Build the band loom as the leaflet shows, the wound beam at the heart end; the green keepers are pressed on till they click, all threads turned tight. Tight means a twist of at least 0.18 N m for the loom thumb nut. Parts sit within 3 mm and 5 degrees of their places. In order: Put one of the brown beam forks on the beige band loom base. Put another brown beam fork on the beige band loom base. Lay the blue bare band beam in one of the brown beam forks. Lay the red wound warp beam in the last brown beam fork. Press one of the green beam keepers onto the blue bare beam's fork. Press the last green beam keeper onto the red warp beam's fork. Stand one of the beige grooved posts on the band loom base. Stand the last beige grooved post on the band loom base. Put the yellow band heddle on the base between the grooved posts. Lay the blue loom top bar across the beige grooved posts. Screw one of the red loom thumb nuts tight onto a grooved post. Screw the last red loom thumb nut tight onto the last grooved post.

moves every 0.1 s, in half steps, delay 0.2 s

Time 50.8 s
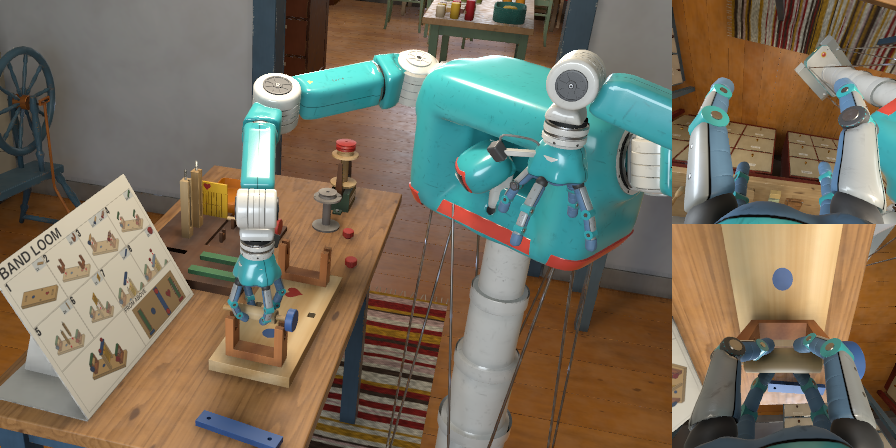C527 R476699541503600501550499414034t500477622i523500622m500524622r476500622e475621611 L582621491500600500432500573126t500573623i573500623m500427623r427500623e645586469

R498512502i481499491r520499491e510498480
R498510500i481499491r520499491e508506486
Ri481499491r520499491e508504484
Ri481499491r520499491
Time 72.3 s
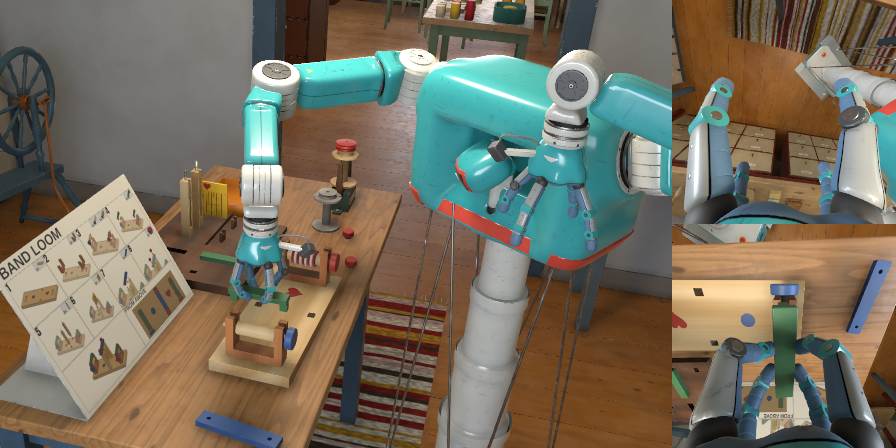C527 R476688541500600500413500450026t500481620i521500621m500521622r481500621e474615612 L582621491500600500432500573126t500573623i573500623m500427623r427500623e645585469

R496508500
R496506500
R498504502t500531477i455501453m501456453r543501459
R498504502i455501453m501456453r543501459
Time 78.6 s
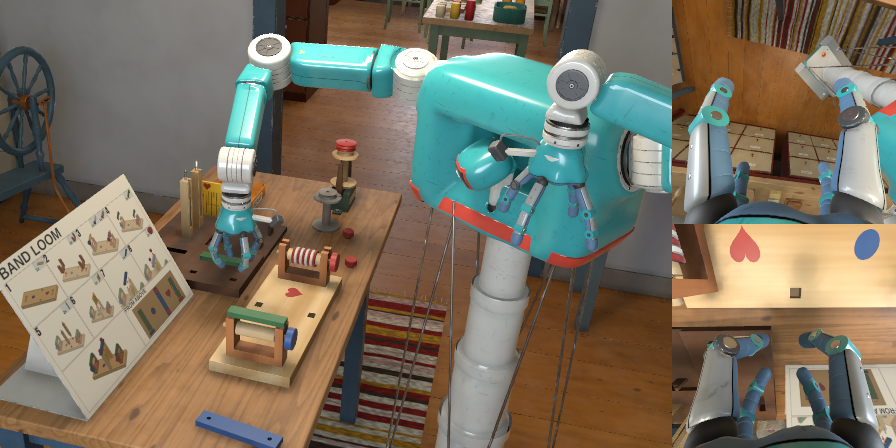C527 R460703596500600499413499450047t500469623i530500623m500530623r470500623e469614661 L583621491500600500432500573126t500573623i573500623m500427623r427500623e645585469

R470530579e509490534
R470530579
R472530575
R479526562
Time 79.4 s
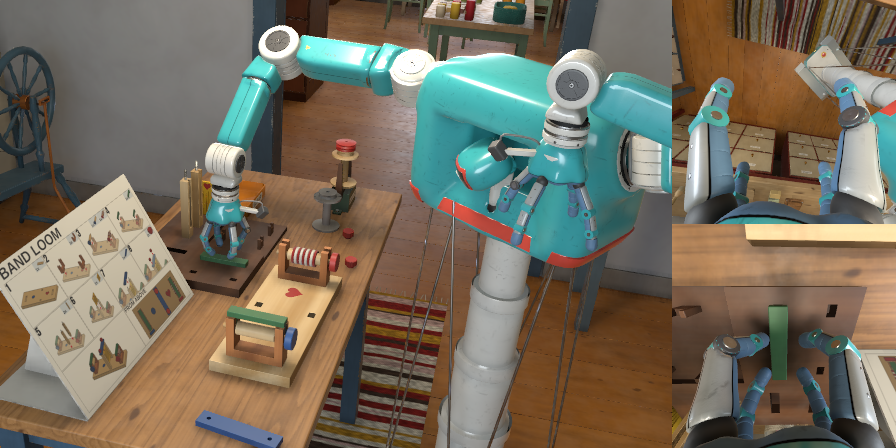C527 R450714628500600499414500449047t500469623i530500623m500530623r470500623e474614677 L583621491500600500432500573126t500573623i573500623m500427623r427500623e645585469

hold
hold
hold
hold
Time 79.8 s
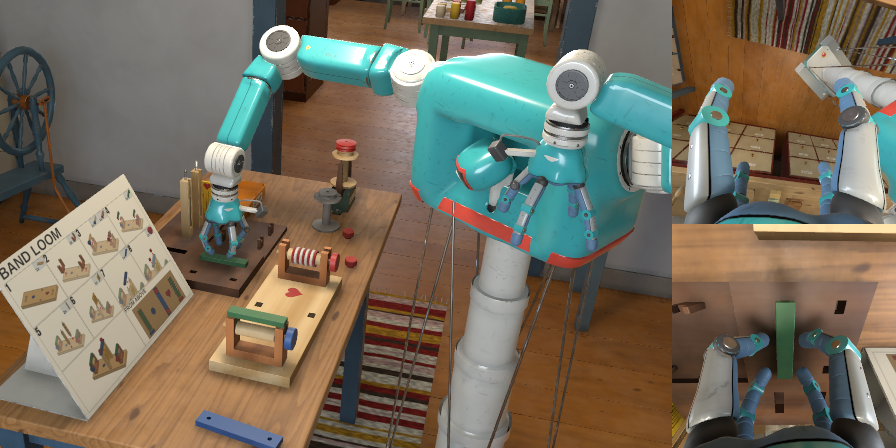C527 R450714629500600499414500449047t500469623i530500623m500530623r470500623e474614678 L583621491500600500432500573126t500573623i573500623m500427623r427500623e645585469

hold
R494504498
hold
R494504500
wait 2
R496518500502500498500
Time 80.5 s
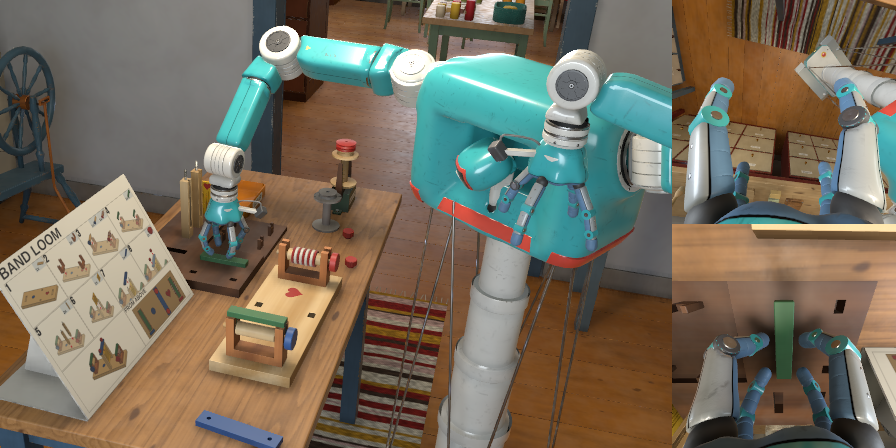C527 R450714629500600499414500449047t500469623i530500623m500530623r470500623e474614677 L583621491500600500432500573126t500573623i573500623m500427623r427500623e645585469

R496530498
R496534498
R496530500500500498500
R496520502
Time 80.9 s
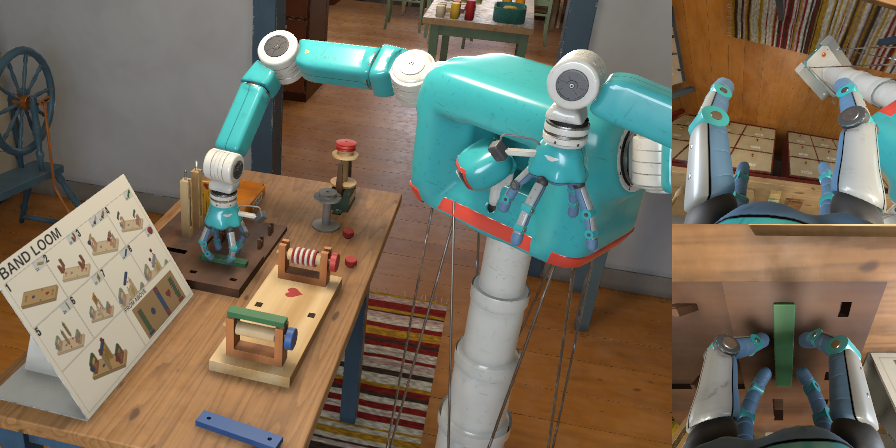C527 R450718628500600500414501449047t500469623i530500623m500530623r470500623e474616676 L583621491500600500432500573126t500573623i573500623m500427623r427500623e645585469

hold
Rm500501500
hold
Rt500504500i496500500m500496500r504500500
Rt500512500i488500500m500489500r512500500
Rt500511497i484500495m500484495r516500495
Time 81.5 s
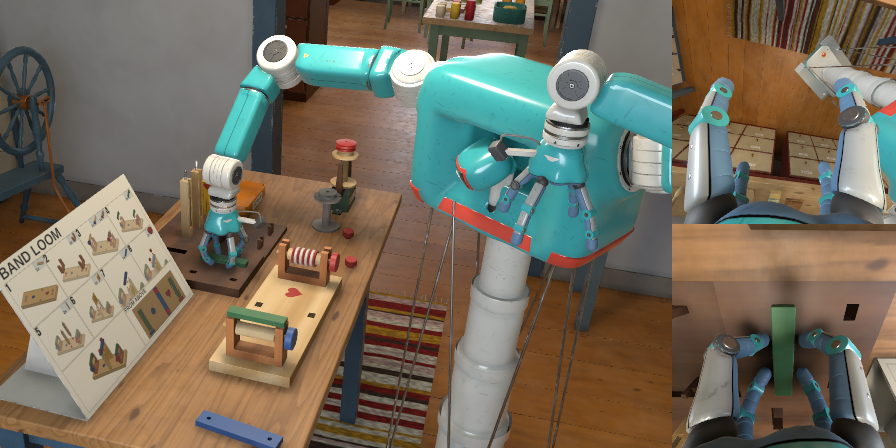C527 R450721628501600500414501449047t500470623i530500623m500530623r470500623e473619675 L583621491500600500432500573126t500573623i573500623m500427623r427500623e645585469

Rt500525486i464500479m500465479r535500479
Rt500534473i455500459m500455459r544500459
Rt500536471i455500455m500455455r545500455
R496500500t500534473m500455455r544500457
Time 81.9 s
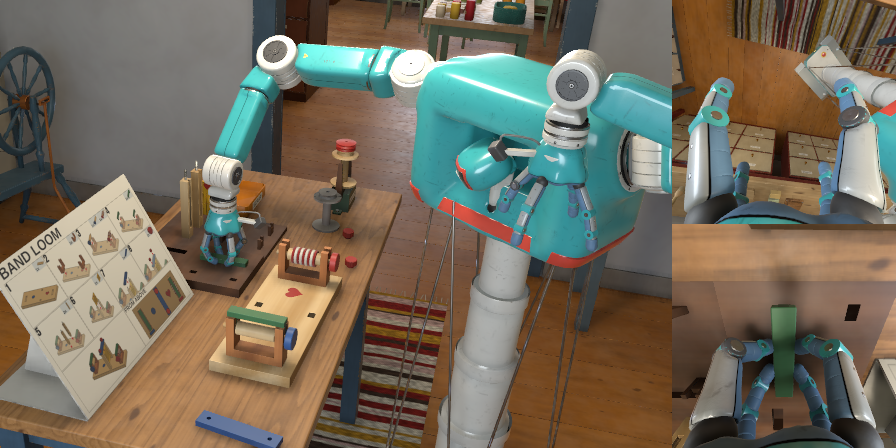C527 R450721629501600500414501449028t500479621i521500621m500521621r479500621e473619675 L583621491500600500432500573126t500573623i573500623m500427623r427500623e645585469

R496494502t500532474m500455454
R496488502t500532475m500455455r543500458
R498478502
R498466502
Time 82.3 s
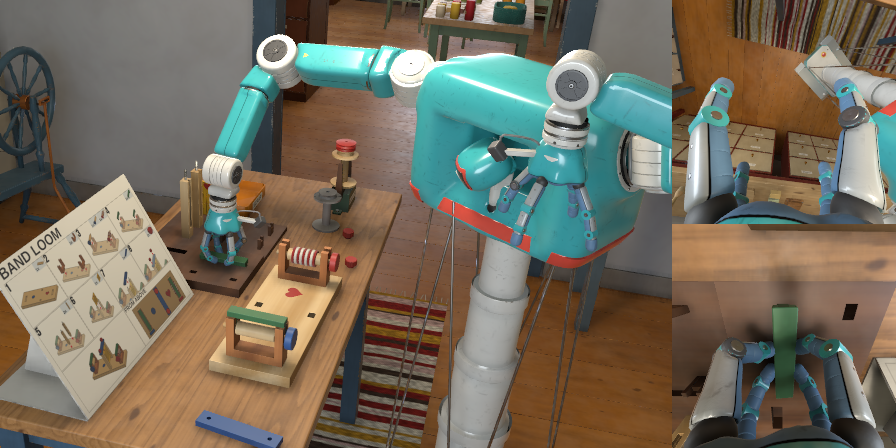C527 R449720628501600500414501449026t500481620i521500621m500521621r481500620e473618675 L583621491500600500432500573126t500573623i573500623m500427623r427500623e645585469

R504452500
R514440494
R528432489
R542426483
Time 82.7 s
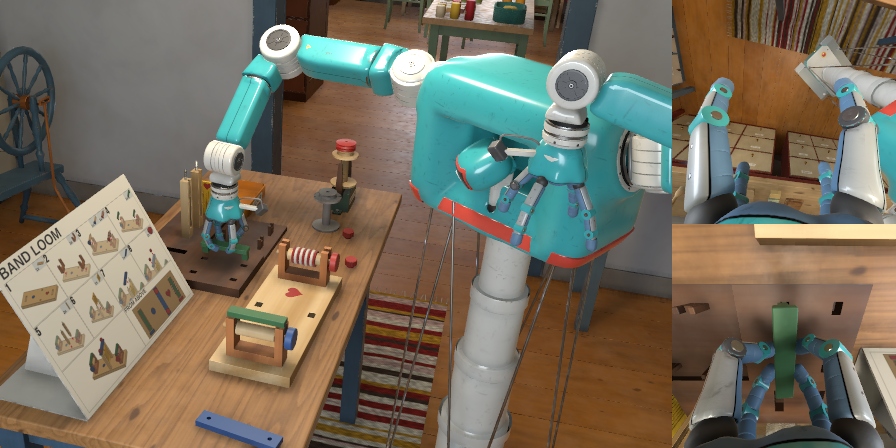C527 R451711628501600500414501449026t500481620i521500621m500521621r481500620e474613678 L583621491500600500432500573126t500573623i573500623m500427623r427500623e645585469

R548422481500500500500
R552426483
R564446479
R579468474500502500500
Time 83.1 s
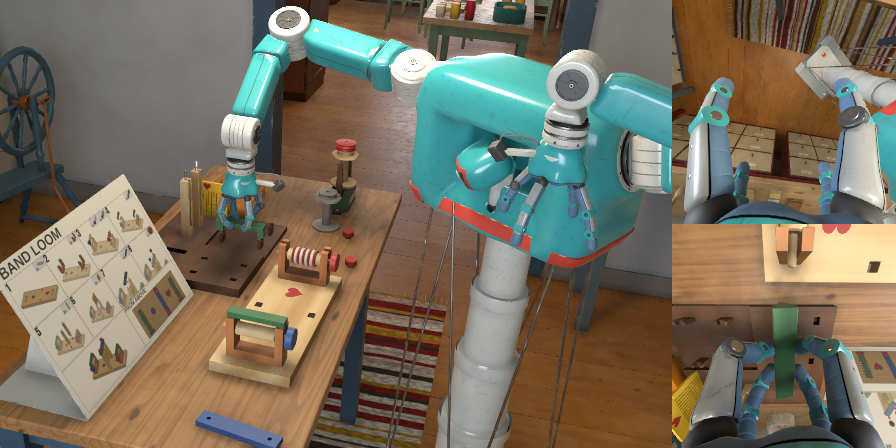C527 R461694625500600500414500449026t500481620i521500621m500521621r481500620e478604683 L583621491500600500432500573126t500573623i573500623m500427623r427500623e645585469

R585486470e490494480
R587496470t500532476i455500454m500455454
R585500472
R579502474
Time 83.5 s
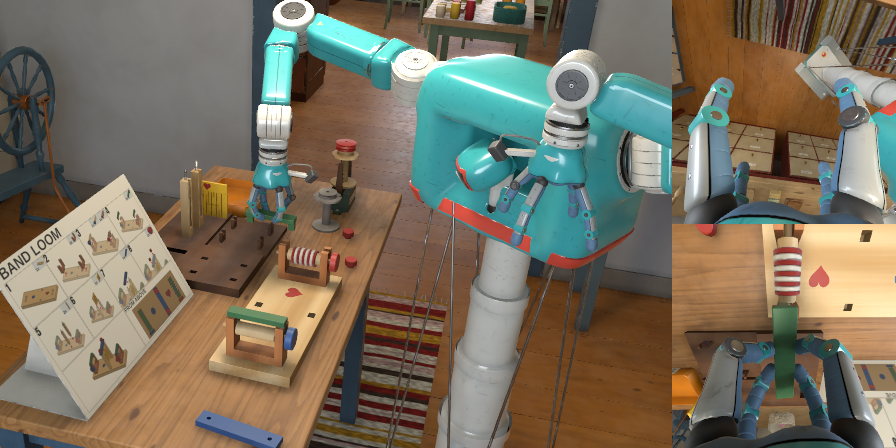C527 R479687619500600500413500450026t500481620i521500621m500521621r481500620e479600685 L583621491500600500432500573126t500573623i573500623m500427623r427500623e645585469

R558508481
R534512489
R514514494
R502516498
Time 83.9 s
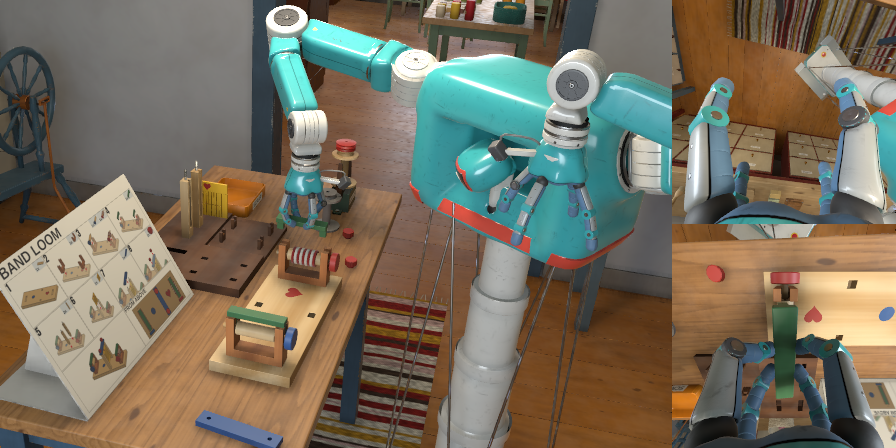C527 R494687614500600501413500450026t500481620i521500621m500521621r481500620e476603679 L583621491500600500432500573126t500573623i573500623m500427623r427500623e645585469

R496514500
R496512500
R496508500
R496506500
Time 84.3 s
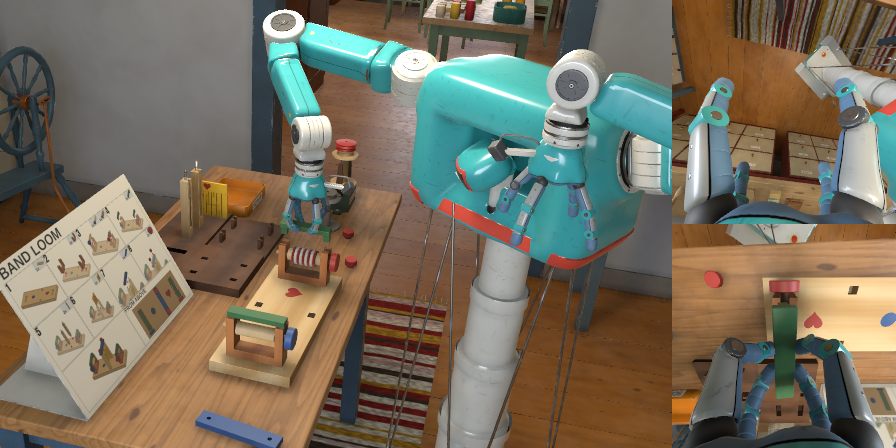C527 R496690613500600500413500450026t500481620i521500621m500521621r481500620e475605677 L583621491500600500432500573126t500573623i573500623m500427623r427500623e645585469

R496504500498500500500
Rt500531477i455501453m501455453r543501459
R496502502
hold
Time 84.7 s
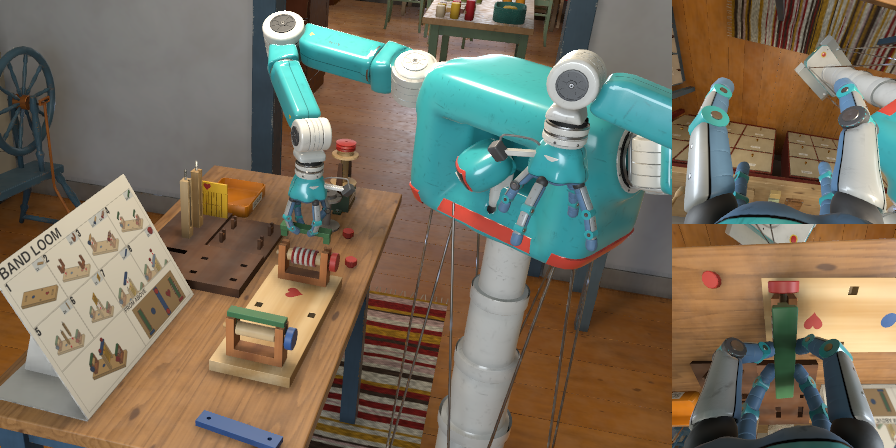C527 R496691613500600500413500450026t500481620i521500621m500521621r481500620e475606677 L583621491500600500432500573126t500573623i573500623m500427623r427500623e645585469

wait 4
R496502502
hold
hold
Ri455501452m501455452r543501459
Ri455501452m501455453r543501460
Ri455501452m501455452r543501459
R496504500496500500500i455501452m501455452r543501459
R496504500494500502500t500531478i455501452m501455452r543501460
